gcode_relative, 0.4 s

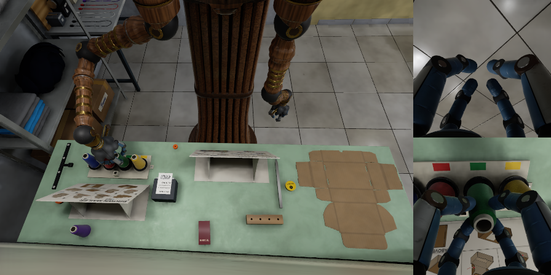R 419 -561 908, -5 8 -100, 70 71 2, 35, tips 0 -27 177, 28 0 177, 1 28 177, -28 0 177. L -178 441 426, 0 0 -100, 0 -100 0, 30, tips 0 24 178, 25 0 179, 0 -25 179, -25 0 179. Base. Camera 840 -4 1975, -46 -7 -89, -6 100 -5

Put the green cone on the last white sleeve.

T1 G91 G1 X0.3 Y0.0 Z-18.6 A-0.2 B0.0 C0.1 S20.6
T2 G91 G1 X0.0 Y0.0 Z0.0 A0.0 B0.0 C0.0 S30.2
